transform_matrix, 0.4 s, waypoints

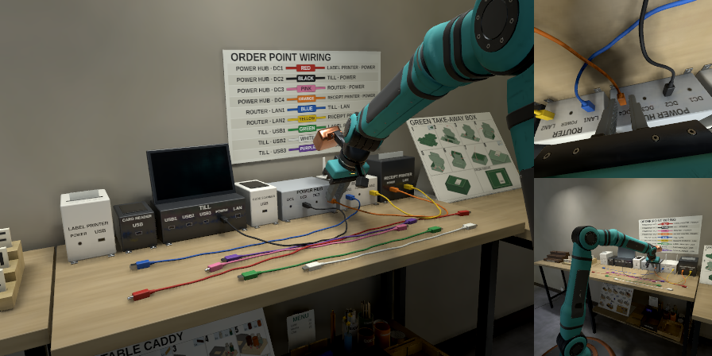R 885 -126 59, 57 7 -82, -13 99 0, 21. Camera -97 413 330, 93 -32 -19, -34 -94 -5
matrix: -0.813 -0.125 0.568 0.885 -0.103 0.992 0.072 -0.126 -0.573 0.000 -0.820 0.059; gripper: 0.021

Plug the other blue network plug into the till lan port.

matrix: -0.767 -0.352 0.537 0.839 -0.289 0.936 0.201 -0.072 -0.573 -0.001 -0.819 0.092
